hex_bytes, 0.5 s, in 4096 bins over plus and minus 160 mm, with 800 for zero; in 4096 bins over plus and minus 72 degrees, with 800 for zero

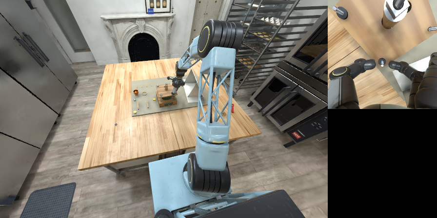R 111 719 802, -9 99 6, 43 -2 90, 31, tips 0 -29 158, 30 124 157, 0 26 160, -30 122 159. Base. Camera 1792, 0 77 64, 100 0 0

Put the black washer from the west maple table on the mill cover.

8C97D13087FA802811CBD800800800800800800800800800800800800800800800
